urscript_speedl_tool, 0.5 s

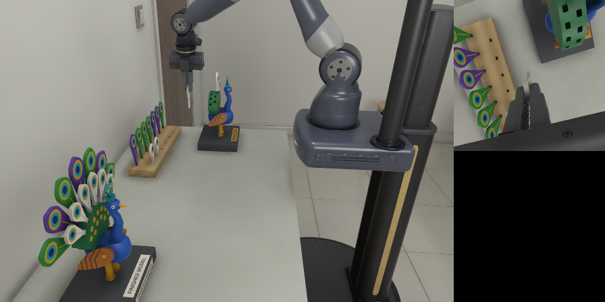R -134 385 1223, 0 99 12, 99 1 -10, 5. Base. Camera 1392, 0 46 89, 100 0 0

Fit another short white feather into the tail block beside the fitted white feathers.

speedl(in_tool([0.106, 0.150, -0.089, 0.00, 0.13, -0.02]), a=5)
rq_move(240)
set_base([0.000, 0.000, 0.000])
